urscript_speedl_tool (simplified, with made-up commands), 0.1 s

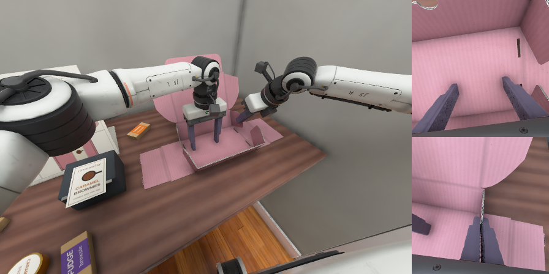R 139 324 454, -28 82 49, 89 4 45, 4. L -3 372 370, 0 100 1, -91 0 -42, 85. Base. Head -13 43. Camera 387, 0 68 73, 100 0 0

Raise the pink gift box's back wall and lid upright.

right: speedl(in_tool([-0.077, 0.003, 0.042, -0.08, -0.41, -0.04]), a=5)
right: rq_move(245)
left: speedl(in_tool([0.000, 0.000, 0.000, 0.00, 0.00, 0.00]), a=5)
left: rq_move(85)
set_base([0.000, 0.000, 0.00])
set_head([0.00, 0.00])
